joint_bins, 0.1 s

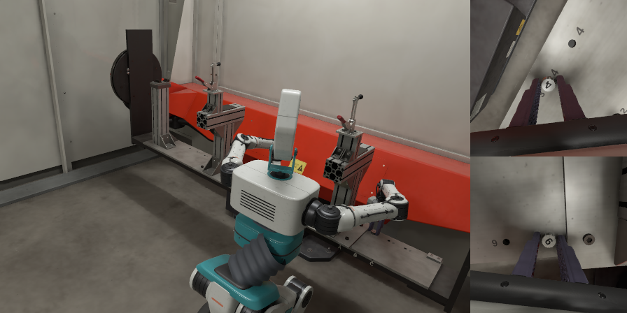R joints 93 34 -104 63 -82 80 -137, 588 -280 30, 0 0 -100, 26 97 0, 30. L joints 99 35 -119 53 111 -76 141, 599 356 32, 0 0 -100, -80 -60 0, 30. Torso joints 39. Base. Camera -1031 -662 1043, 71 58 -41, 66 -75 7

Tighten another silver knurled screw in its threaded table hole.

128 128 128 128 128 128 128 30 128 128 128 128 128 128 128 28 128 128 128 128
